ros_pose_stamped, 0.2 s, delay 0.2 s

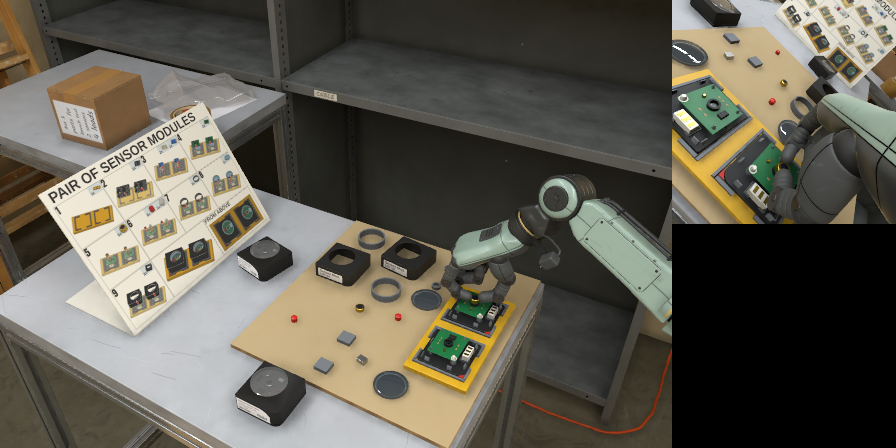R 501 -188 44, -1 1 -100, 100 2 -1, 2, tips 22 40 128, 25 69 131, 8 52 79, -13 49 71. Base. Camera 416 696 829, 30 -76 -58, -94 -34 -3
pose: {position: {x: 0.5006, y: -0.1876, z: 0.0439}, orientation: {x: -0.701, y: -0.713, z: 0.000, w: 0.004}}
gripper: {position: 0.0020}
thumb: {thumb_x: 0.0219, thumb_y: 0.0396, thumb_z: 0.1284}
index: {index_x: 0.0248, index_y: 0.0689, index_z: 0.1308}
middle: {middle_x: 0.0082, middle_y: 0.0525, middle_z: 0.0785}
ring: {ring_x: -0.0134, ring_y: 0.0493, ring_z: 0.0705}
base: {forward: 0.0000, left: 0.0000, turn_left: 0.000}

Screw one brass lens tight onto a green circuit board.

pose: {position: {x: 0.4984, y: -0.1878, z: 0.0428}, orientation: {x: -0.851, y: -0.526, z: -0.001, w: -0.001}}
gripper: {position: 0.0000}
thumb: {thumb_x: 0.0234, thumb_y: 0.0494, thumb_z: 0.1243}
index: {index_x: 0.0264, index_y: 0.0592, index_z: 0.1259}
middle: {middle_x: 0.0082, middle_y: 0.0530, middle_z: 0.0764}
ring: {ring_x: -0.0134, ring_y: 0.0514, ring_z: 0.0677}
base: {forward: -0.0001, left: 0.0000, turn_left: 0.000}
